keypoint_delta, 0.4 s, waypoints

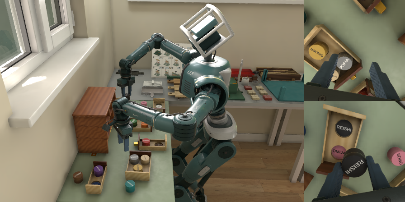R -154 736 1453, 0 100 -1, 69 0 72, 40. L -122 730 930, 0 100 0, -49 0 87, 56. Base. Camera 851, 1 47 88, 100 -1 0

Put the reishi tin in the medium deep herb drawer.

R454533524504500509493500495 L500500500 B500500500
